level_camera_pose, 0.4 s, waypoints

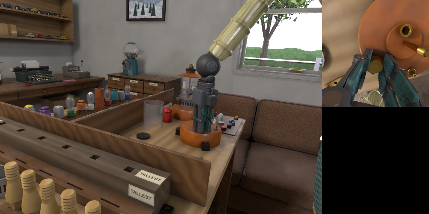R 173 281 767, 1 100 -1, 90 0 43, 24. Camera 358, 1 27 96, 100 -5 0
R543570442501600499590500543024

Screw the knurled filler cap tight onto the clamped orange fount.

R543570442500600499589499454000
